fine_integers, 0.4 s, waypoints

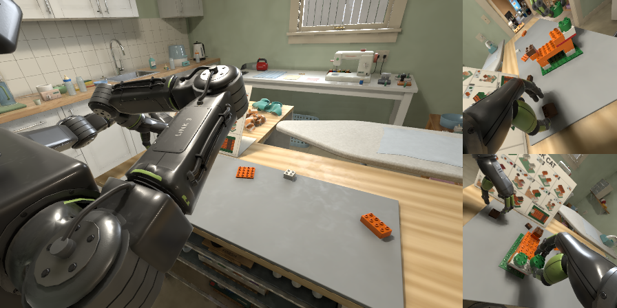R 395 111 155, 1 0 -100, 98 -18 1, 23, tips 15 28 124, 24 66 125, 5 67 125, -10 42 56, -22 42 51. L 575 284 62, -2 -3 -100, 1 100 -4, 46, tips 15 -16 124, 24 -77 125, 6 -77 125, -10 -40 66, -22 -39 59. Base. Camera 0 -407 490, 72 47 -51, 52 -86 -6
39484,11105,15470,24088,19987,145,2348,1465,2818,12378,2408,6597,12489,543,6736,12459,-991,4232,5609,-2187,4221,5092,57459,28367,6215,-166,-31252,547,4596,1504,-1619,12411,2381,-7731,12507,582,-7699,12511,-983,-4046,6576,-2160,-3928,5932,0,0,0

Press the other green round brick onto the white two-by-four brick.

39484,11105,15270,24074,20048,121,879,1792,5415,11408,2198,5228,12028,543,5542,11990,-1040,4182,5671,-2137,4180,5117,57734,28299,5815,-172,-31301,459,4596,1537,-1626,12421,2355,-7743,12507,582,-7687,12509,-989,-4054,6538,-2137,-3913,5980,-2,76,8
